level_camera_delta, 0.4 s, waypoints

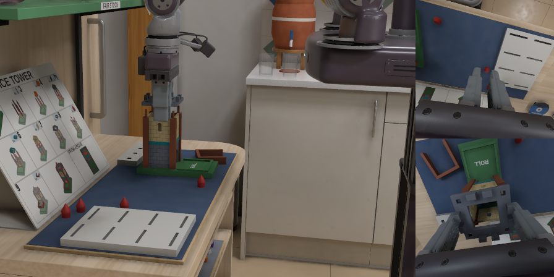R -103 275 1479, 1 100 1, -15 1 -99, 85. L -85 258 1207, 0 100 0, -13 0 -99, 16. Base. Camera 467, 1 25 97, 100 -2 0

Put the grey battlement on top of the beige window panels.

R499505496499499500481 L500500501500500500500 B500500500
